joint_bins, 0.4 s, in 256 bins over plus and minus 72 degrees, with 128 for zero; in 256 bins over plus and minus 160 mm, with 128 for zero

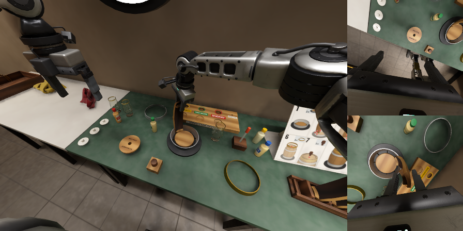R joints 98 -1 -108 59 -78 69 -67, 548 53 205, 15 11 -98, 80 57 19, 36. L joints -21 118 31 109 117 -89 32, 374 345 349, 0 0 -100, 0 -100 0, 110. Torso joints 468. Base. Camera 121 13 546, 72 12 -69, 16 -99 0

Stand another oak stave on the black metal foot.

131 130 130 131 129 130 129 84 128 128 128 128 128 128 128 255 128 128 128 128
